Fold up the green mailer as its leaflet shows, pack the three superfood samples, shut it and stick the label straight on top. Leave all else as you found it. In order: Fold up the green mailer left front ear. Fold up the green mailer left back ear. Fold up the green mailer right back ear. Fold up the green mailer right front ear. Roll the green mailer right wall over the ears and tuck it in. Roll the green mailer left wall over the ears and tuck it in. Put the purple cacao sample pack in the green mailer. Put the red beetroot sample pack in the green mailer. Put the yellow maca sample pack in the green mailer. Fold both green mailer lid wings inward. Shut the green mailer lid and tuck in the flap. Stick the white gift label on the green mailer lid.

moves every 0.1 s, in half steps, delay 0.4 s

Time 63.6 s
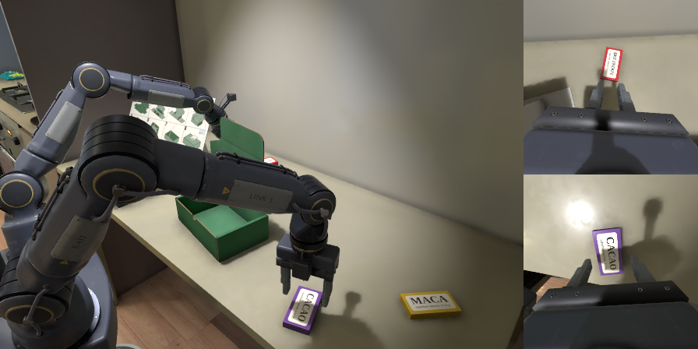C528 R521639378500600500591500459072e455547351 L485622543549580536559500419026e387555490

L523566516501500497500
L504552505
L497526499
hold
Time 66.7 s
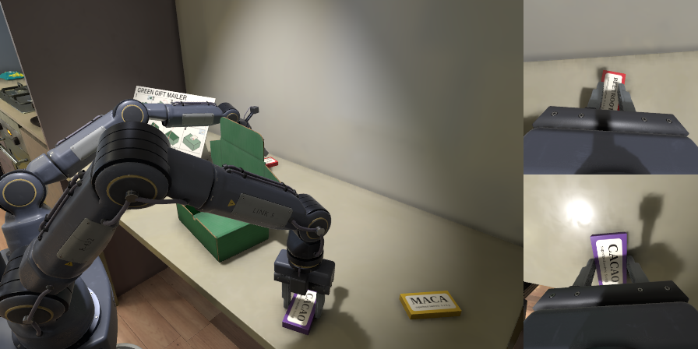C528 R520649379500600500593500463055e458550352 L500637555551578537559500419026e402579495

R498472501 L498518496
R498444501 L500534496
R498418501500504500500 L498532496
R495406504500506500500 L497520499
R483406521500512500500 L497512499
R470420543500516500500 L495508498
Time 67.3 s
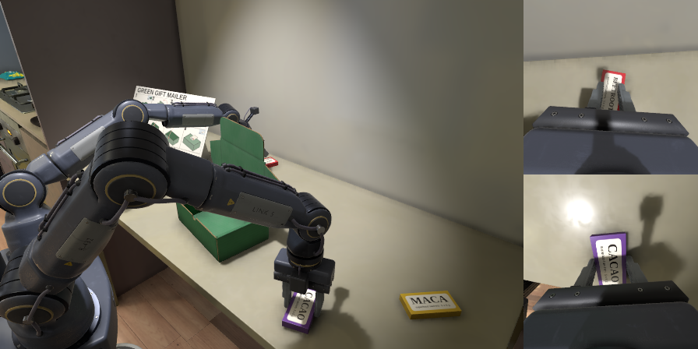C528 R520647379500600500593500462054e457549352 L500639554551578537559500419026e402579496

R457452563500518500500 L487504491497500504500
R446482577500518500500 L474504479494500510500
R440496584500518500500 L460504462489500514500
R441498586500518500500 L447504450486500518500
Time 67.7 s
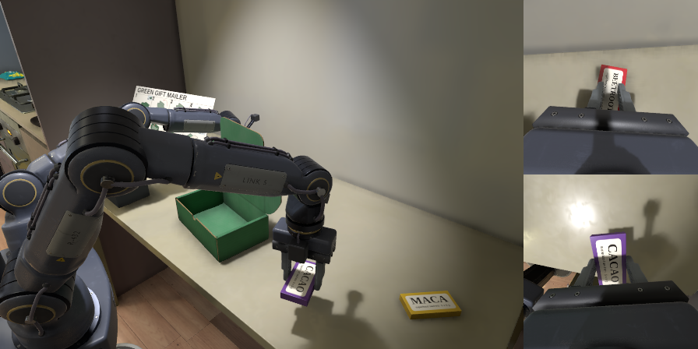C528 R518628381500600500591500458054e450543351 L501644554551578537559500419026e403581496

R441498586500518500500 L441504446485500520500e474460497
R443500585500518500500 L441504446485500520500
R441500586500518500500 L438506445485500520500
R441498586500518500500 L438504445485500520500
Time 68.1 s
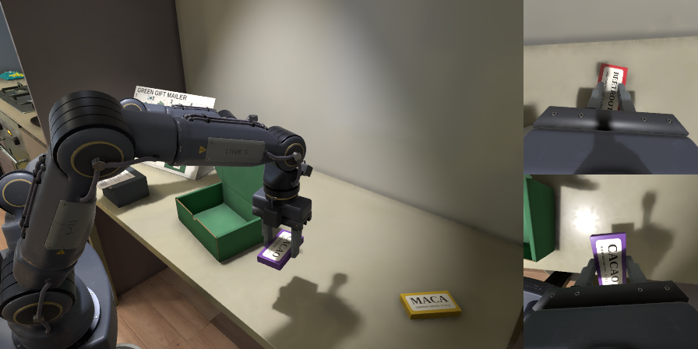C528 R508622397500600500584500446054e445540355 L496644550547582534559500419026e401576495

R439498587503518501500 L438504445483500521500
R441498586503518501500 L442504448485500520500
R441500586500518500500 L453504456488500517500
R442500583500518500500e505508548 L467502472491500513500
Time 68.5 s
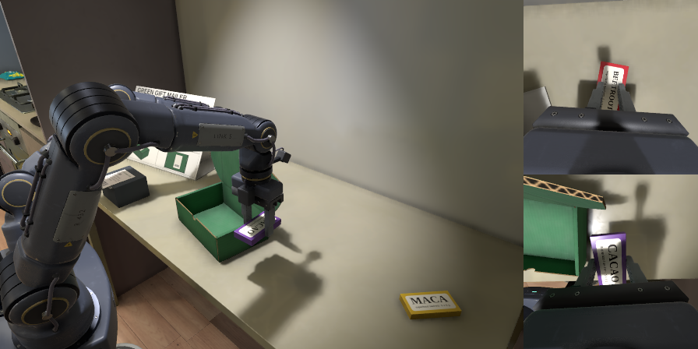C528 R495622416500600499576499435054e444539361 L484645539535590525559500419026e395566494

R441500586500514500500 L481490483
R446504577500508500500 L492476493497500504540
R460516555 L496472495492504511540
R477524531 L492476493485510520540
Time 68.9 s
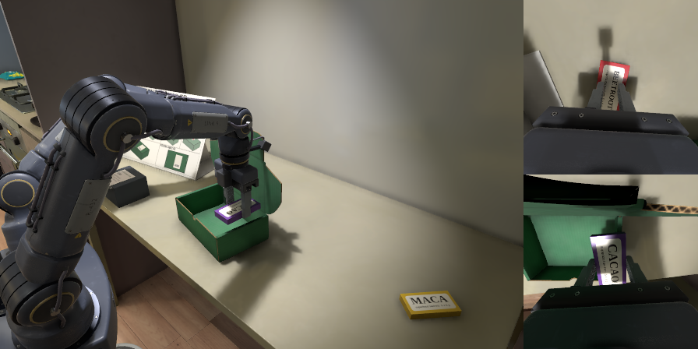C528 R481622437500600499565499424054e444539374 L472645528521597515559500420026e391560492

R493518512 L490482494483512526540
L492484493485512525540
L493490494492508515530
hold
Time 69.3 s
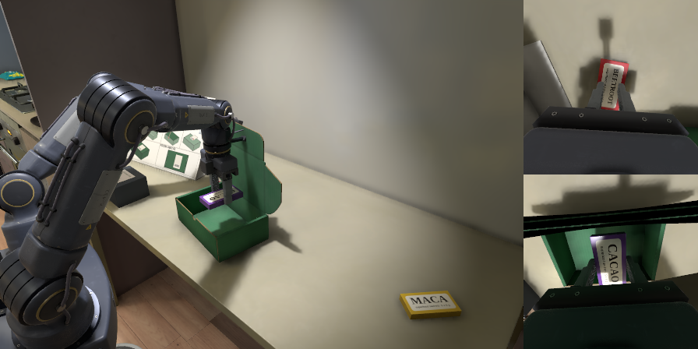C528 R471624452500600499560499420054e444541382 L470641526516598511558500419026e391560492

hold
hold
hold
hold
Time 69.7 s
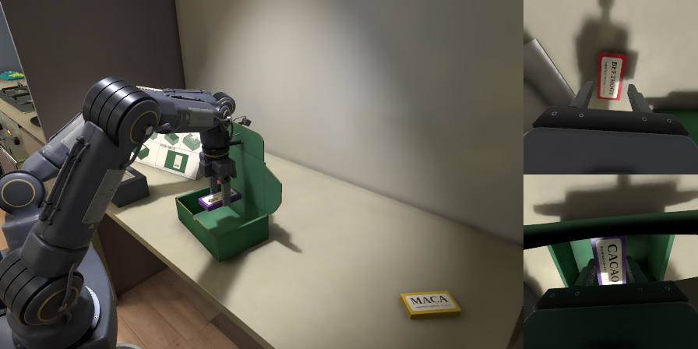C528 R470626453500600499560499420054e444542384 L468639525500600500551500414071e397568493

hold
hold
R498498496
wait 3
R497532499 L501514502500500500497
R496564502 L505530506
